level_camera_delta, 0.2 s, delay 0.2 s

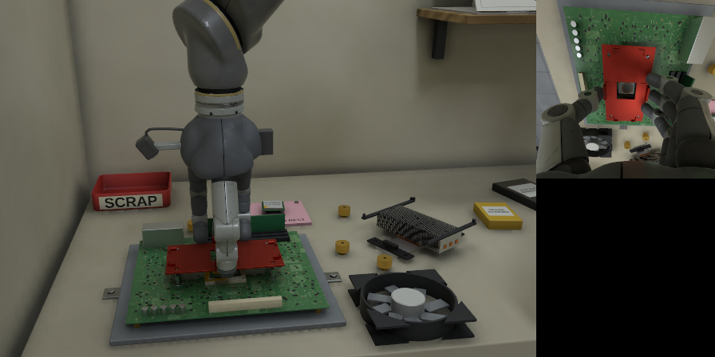R -60 329 667, 0 100 1, -14 -1 99, 75, tips 0 -49 176, 30 41 178, 0 50 178, -30 41 178. Base. Camera 398, 0 34 94, 100 0 0

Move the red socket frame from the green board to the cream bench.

R500478501500500500485t500509499i500494499m500493499r500495499 B500500500
